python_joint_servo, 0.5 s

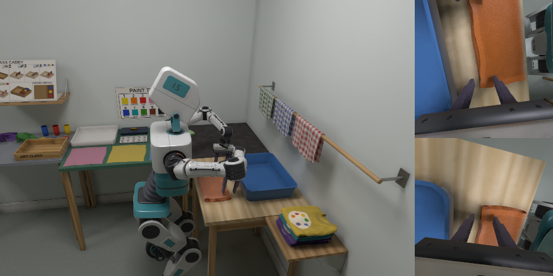R joints 112 39 -113 117 -70 73 -19, 354 -133 42, -13 7 -99, -99 -1 13, 54. L joints 95 36 -93 115 102 -85 -12, 355 99 44, -14 -7 -99, -99 1 14, 55. Torso joints 243. Base. Camera -34 -1416 1024, 18 88 -44, 98 -18 2
right.servo_j([1.948, 0.689, -1.970, 2.050, -1.222, 1.281, -0.336])
right.gripper.move(0.054)
left.servo_j([1.660, 0.631, -1.631, 2.006, 1.781, -1.490, -0.213])
left.gripper.move(0.055)
torso.move(0.243)
base.move(0.000, 0.000, 0.000)

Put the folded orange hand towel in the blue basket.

right.servo_j([1.910, 0.684, -1.990, 2.052, -1.267, 1.249, -0.328])
left.servo_j([1.623, 0.630, -1.654, 2.007, 1.734, -1.462, -0.215])
